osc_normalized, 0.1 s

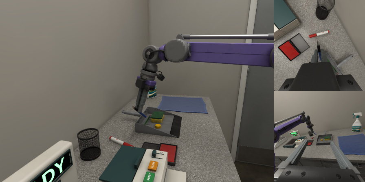R 349 -36 332, 47 86 -20, 79 -51 -35, 80. L 513 546 155, 13 26 -96, 95 25 19, 9. Camera -65 834 405, 87 -42 -25, -45 -89 -4

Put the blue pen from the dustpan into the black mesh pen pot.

[0.000, 0.000, 0.000, 0.000, 0.000, 0.000, -1.00, -0.006, 0.090, 0.032, 0.101, 0.028, -0.056, 0.99]
